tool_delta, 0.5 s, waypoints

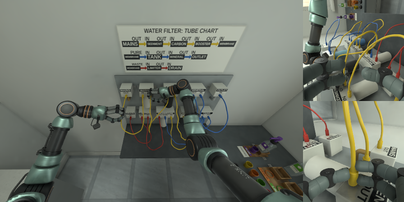R -14 434 532, -85 49 18, -51 -86 -9, 6, tips 0 -13 130, 12 10 130, -12 11 132. L -147 413 350, 89 42 19, -44 89 9, 22, tips 0 20 130, 12 -19 131, -12 -19 130. Base. Head 0 41. Camera 861, 0 66 75, 100 0 0

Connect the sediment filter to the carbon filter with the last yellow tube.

R488500501500500500494t500523482i500482488m500479487 L500500500500500500499t500500500i500500500m500500500 B500500500 E500501
